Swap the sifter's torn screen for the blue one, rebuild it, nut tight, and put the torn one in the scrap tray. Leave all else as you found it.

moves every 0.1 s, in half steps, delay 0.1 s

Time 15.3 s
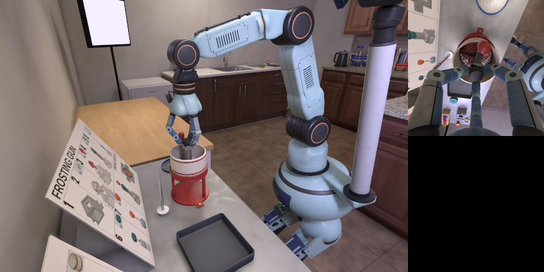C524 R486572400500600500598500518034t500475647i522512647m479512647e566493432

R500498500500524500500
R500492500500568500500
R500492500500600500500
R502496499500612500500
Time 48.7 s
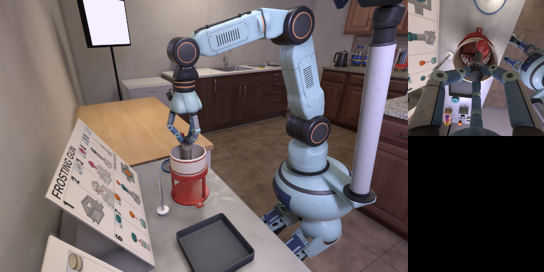C524 R486571401500600500599500515022t500481646i517509646m485510645e566493432

R500472504500504500500
R504456522500518500500
R508448546500532500500
R513462577500538500500
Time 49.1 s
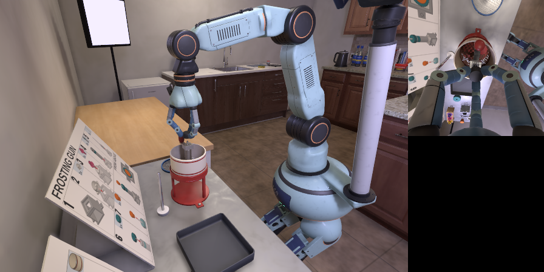C524 R487565402500600500600500509022t500481646i517509646m484510646e568492433

R517486598500540500500
R519506609500542500500
R520520606502540499500
R517546592502540499500
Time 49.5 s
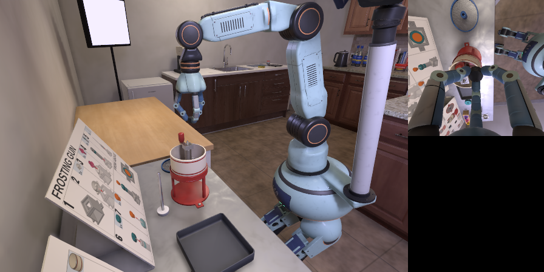C524 R490561422500600499598500479022t500481646i517509646m484510646e575490437

R512574575502540499500
R508594548502540499500
R505608524503540501500
R501612508501540502500
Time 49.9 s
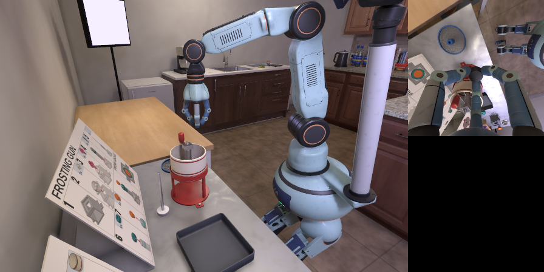C524 R492572437500600499589500455022t500481646i517509646m484510646e576489438

R500612500501540502500
R500614500500540500500
R500610500500540500500
R500600500501540502500
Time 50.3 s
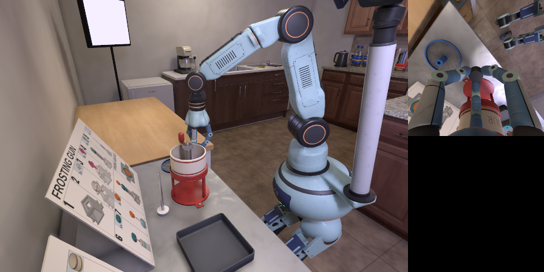C524 R493600439500600500569500427022t500481646i517509646m484510646e567492438

R502586499501536502500i484491491
R502562499501526502500
R500536500501514502500
R500518500
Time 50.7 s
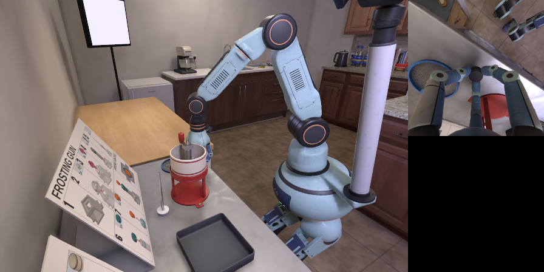C524 R493618439500600500548500412022t500481646i516510646m484509646e557497438

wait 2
Rt500509496i488493494m511494495
Rt500503499i496497499m504498499
Rt500499500i501500500m499501500
Rt500497500i503501500m497502500
Rt500495500i504502500m496503500
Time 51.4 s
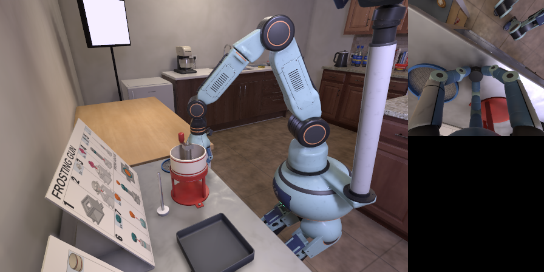C524 R493620439500600500546501411024t500480646i517510647m483510646e556497438

Rt500491500i508505500m492505500
Rt500493500i507504500m494504500
hold
Ri502501500
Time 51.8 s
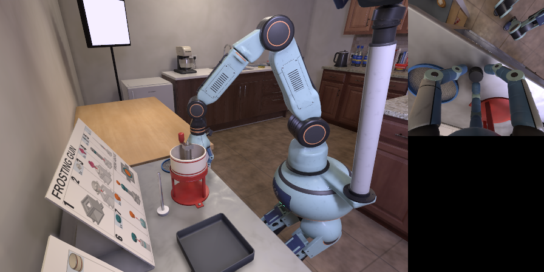C524 R493620439500600500546500411037t500473646i522513647m478513646e556497438

hold
hold
R500482500t500501500i497498500m502498500
R500462500499504498500t500506498i492495497m507495497
R500438500499524498500t500502500i497498499m503498500
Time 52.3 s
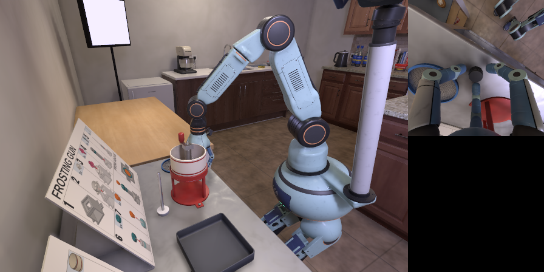C524 R493619439500600500546500411042t500471646i525515646m475515646e557497438

R500420500500546500500t500499501i502501501m498501501
R500402500500562500500
R500394500500568500500i503502501
R500392500500572500500
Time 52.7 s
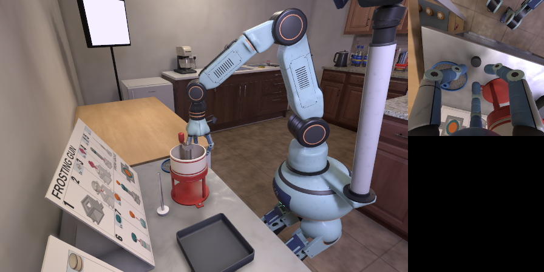C524 R493605439500600500524500403037t500472646i523513646m477513646e566493438

R500392500500572500500
R499390498500572500500
R496394495500572500500
R490398480499572498500
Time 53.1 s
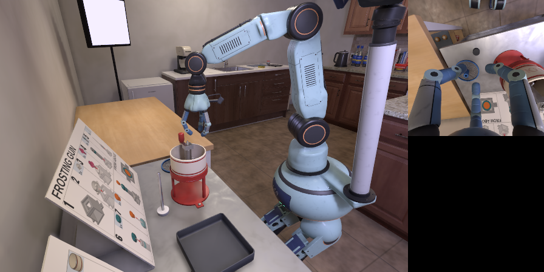C524 R493578439499600500464500407041t500471647i525514646m475514647e576489438

R481406462499572498500
R469434437500572500500
R458464416500572500500
R452488405500572500500
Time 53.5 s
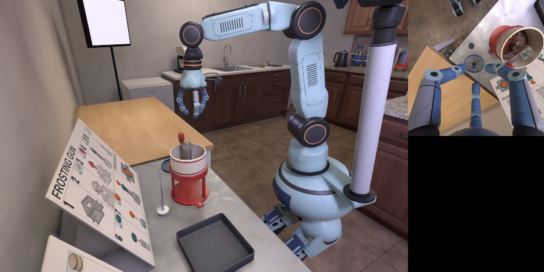C524 R489559431500600500422500438041t500471647i525514646m475514647e576490438

R455504413498572501500
R470520441498572501500
R486530471498566501500
R496524489499540503500
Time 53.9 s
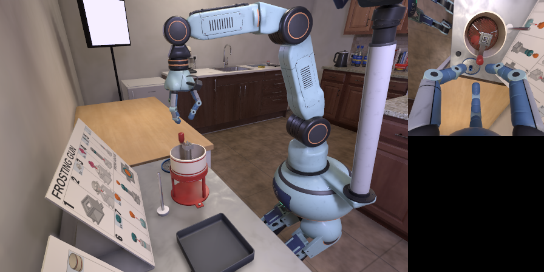C524 R481559414500600501401501488041t500471647i525514646m475514647e565493434

R499510496499514503500
R500502500
hold
hold
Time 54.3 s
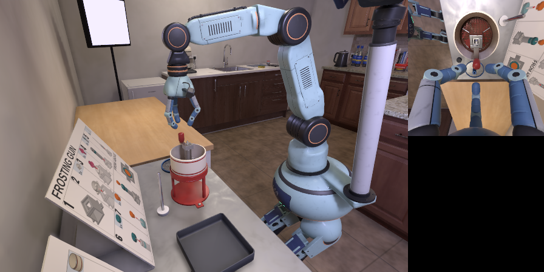C524 R480562413500600500400500506041t500471647i525514646m475514647e565493434

hold
R498514501
R497528499500498500500
R497536499
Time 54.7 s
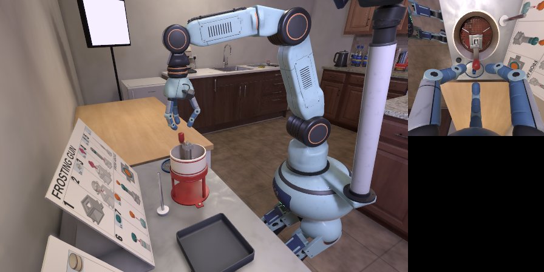C524 R480563413499600500400499506041t500471647i525514646m475514647e565493434

R500540500499496498500
R500536500
R500530500500498500500
R500516500
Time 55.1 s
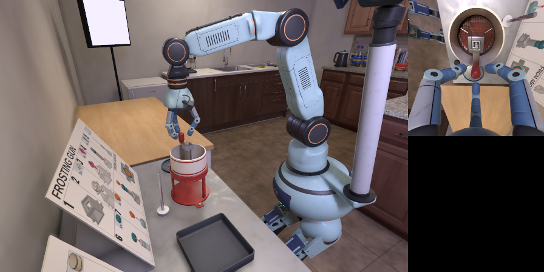C524 R480572413500600500400501504041t500471647i525514646m475514647e563494434

hold
R500500500
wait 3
Rt500505500i496498500m504498500
hold
Rt500506500i496498500m504498500
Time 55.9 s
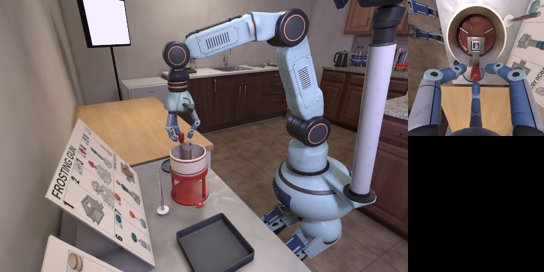C524 R480573413500600500400500503041t500471647i525514646m475514647e563494434

Rt500505500i496497500m504497500
Rt500505500i496497500m504497500
Rt500505500i496497500m504497500
Rt500505500i496498500m505498500
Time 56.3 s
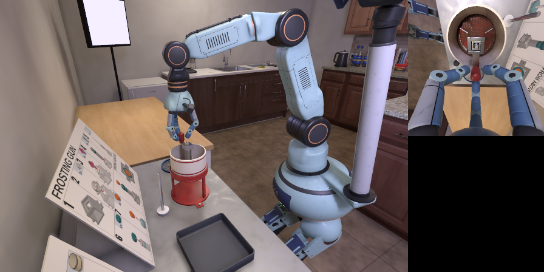C524 R480573413500600500400500503029t500479647i520511647m480511647e563494434

Rt500505500i496498500m505498500
Rt500505500i496498500m505498500
Rt500506500i495498500m505497500
Rt500504498i495497497m505497497
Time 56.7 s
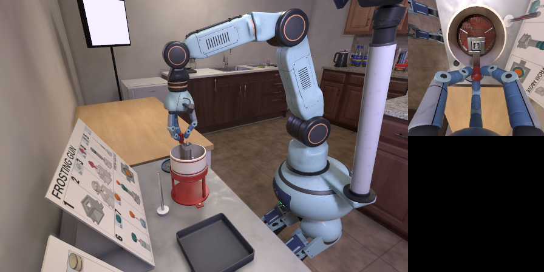C524 R480573413500600500400500503018t500485647i515509647m485509647e563494434

Rt500510494i487492492m513492492
Rt500516490i480488486m520488486
Rt500517490i479488486m521488486
R500494500
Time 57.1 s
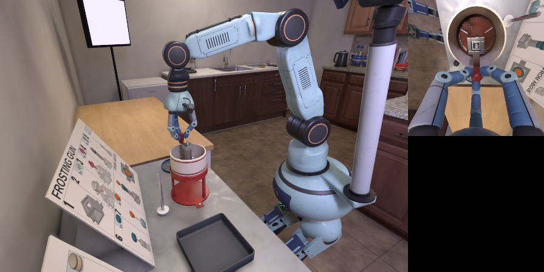C524 R480573413500600500400500503014t500486646i514508646m487508646e563494434

R500482500
R501468502
R501456502
R510446492
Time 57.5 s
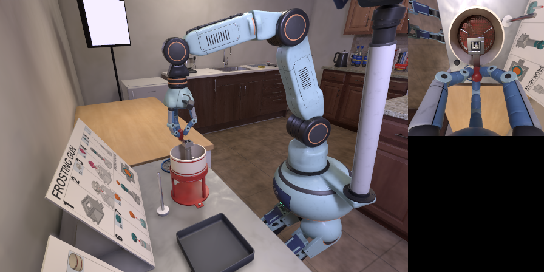C524 R480569413500600500400500503014t500487646i514508646m487508646e564494434

R525442477
R547454460
R568478443
R580498432
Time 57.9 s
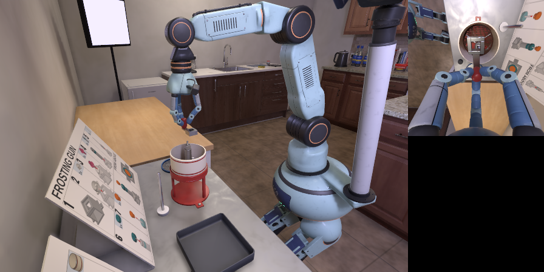C524 R484559410500600500400500503014t500487646i514508646m487508646e569492434

R583506428
R582514431
R580526432
R575542438499502498500
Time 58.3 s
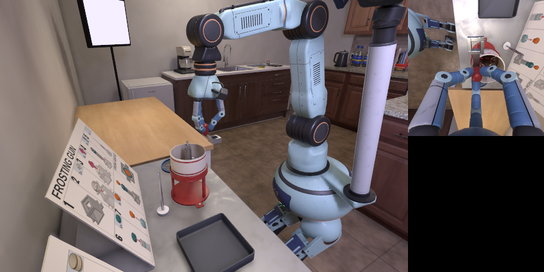C524 R503559393500600500400500503014t500487646i514508646m487508646e579489436

R567560441
R556578450
R544590463
R531600475
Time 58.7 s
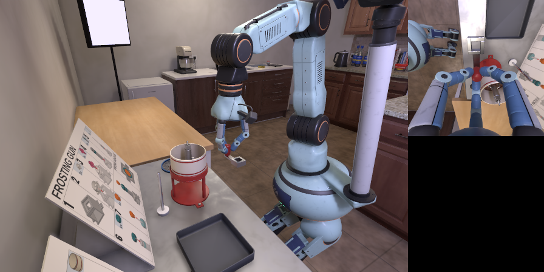C524 R518571381500600501400500504014t500487646i514508646m487508646e581488437

R518606484498500501500
R510608492
R506608498
R500602500
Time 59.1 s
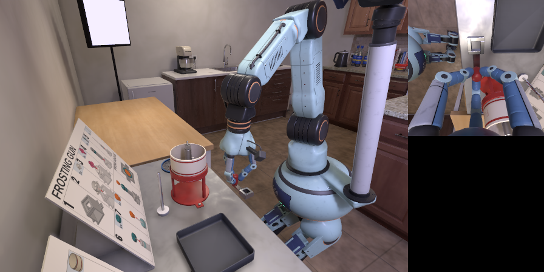C524 R523594377500600501400500504014t500487646i514508646m487508646e576490432

R500590500
R500572500
R501548502
R501526502
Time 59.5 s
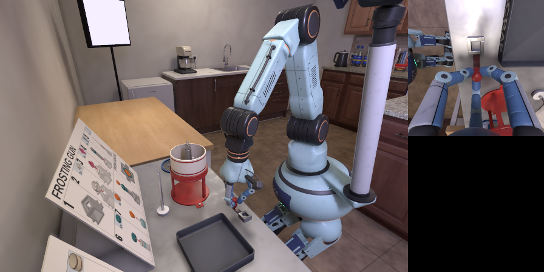C524 R523614377500600501400500504014t500487646i514508646m487508646e568494425

hold
Rm519489488
hold
hold
Rt500508496i489494494m510494495
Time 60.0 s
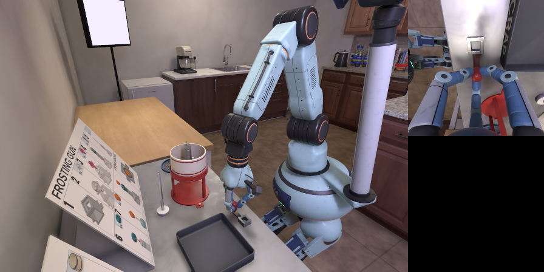C524 R523616377500600500400499505014t500487646i514508646m488508646e566494424

Rt500499500i499500500m501500500
Rt500498500i502501500m498501500
Rt500496500i503502500m496502500
Rt500489500i509505500m491505500
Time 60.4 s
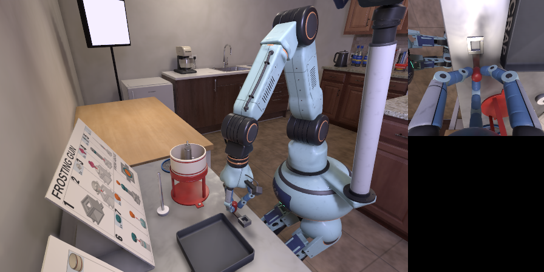C524 R523617377500600500400500505018t500484646i516509646m486508646e566494424

Rt500486500i511507500m489506500
R500500500t500490500i507505500
Rt500496500i503502500
Rm498501501
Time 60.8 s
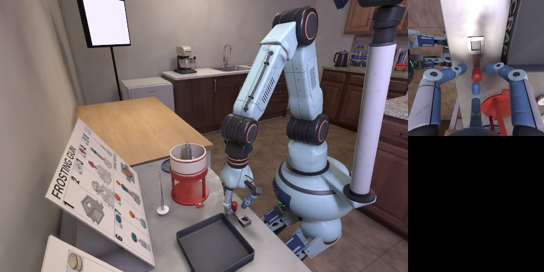C524 R523617377500600500400500504041t500471646i525515646m476514646e566494423

hold
R500490500
R500474500
R500464500
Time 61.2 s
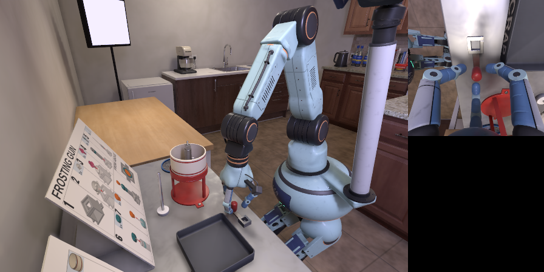C524 R523616377500600500400500504042t500471646i525515646m475515647e567494424

R500460500
R500468500
hold
hold
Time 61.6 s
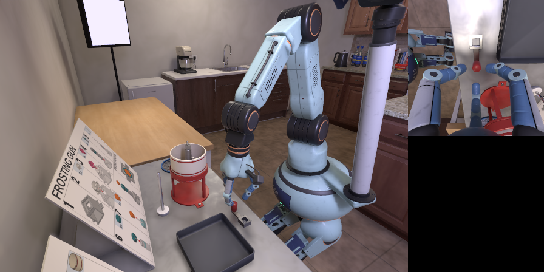C524 R523608377499600500400499504042t500471646i525514646m475515647e570492427

hold
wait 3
R500502500
hold
hold
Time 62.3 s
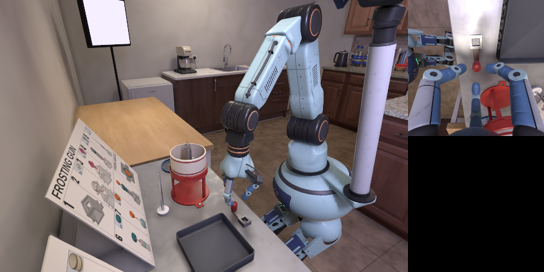C524 R523608377500600500400500504042t500471646i525514646m475515647e570492427

hold
R500482500t500488500i510506500m490506500
R500462500499498498500t500476500i521512500m479512500
R500438500499482498500t500466500i530517500m470517500
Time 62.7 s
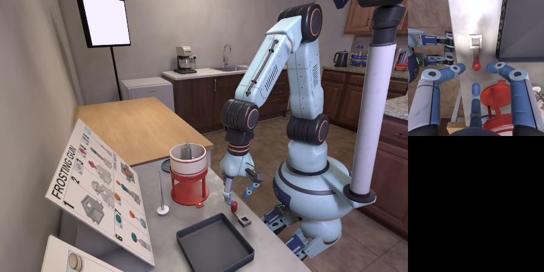C524 R523606377500600500400500504053t500465647i529517647m471517647e571492428

R498420501500462500500t500463500i533519500m467519500
R500406500500448500500t500473500m476514499
R498398501502442499500t500486499
R490394506502440499500t500495499
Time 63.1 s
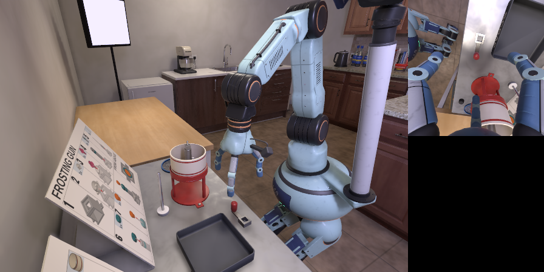C524 R523588377500600500403500474133t500424647i564537647m436537647e577489433

R477398513502440499500
R459410527501438497500t500501500
R442428538501438497500t500501500
R423452550502438499500
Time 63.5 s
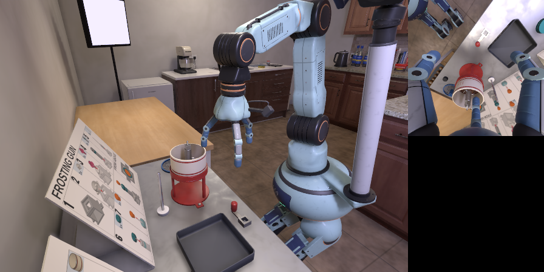C524 R516567381500600500425500434137t500423646i566538647m434538647e581488437

R413476556502440499500
R409492558502440499500
R409502558500438500500
R417518552501438502500
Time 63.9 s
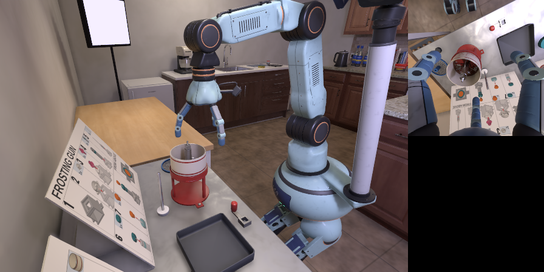C524 R498562393501600500462500407137t500423646i566538647m434538647e575490434

R433536544503438501500
R461556526503438501500
R485570510501438502500
R498574501501440502500
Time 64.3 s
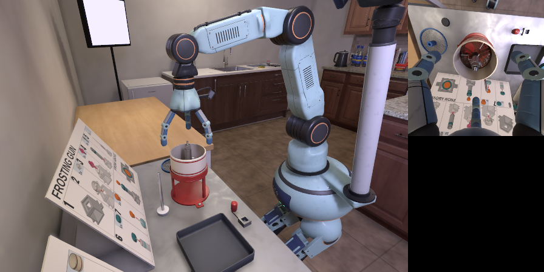C524 R487569400501600500502500400137t500423646i566538647m434539647e566493432

R500570500501444502500
R500556500500458500500
R501536502500474500500
R501518502
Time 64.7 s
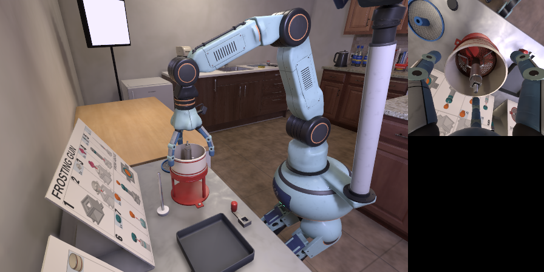C524 R486584400501600500543500410137t500423646i566538647m434538647e563494431

hold
hold
R499500498500500500500
Rt500505500i496498500m504498500
R500500500
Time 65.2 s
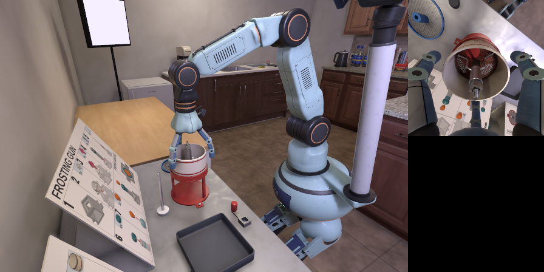C524 R486585400500600500546500411137t500423646i566538647m434538647e563495431

Rt500505500i496498500m504498500
Rt500503500i496498500m504498500
Ri496498500m504498500
Rt500502500i496498500m504498500
Rt500503500i496498500m504498500
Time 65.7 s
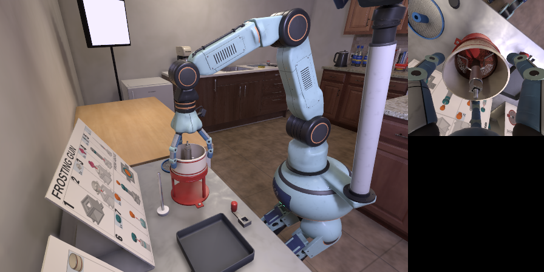C524 R486585401500600500546500411122t500430647i559534647m440535647e563495431

Rt500503500i496498500m504497500
Rt500503500i496498500m504497500
Rt500503500i501500500m504497500
Rt500502500i501500500m499500500
Rt500504501i493496501m507496501
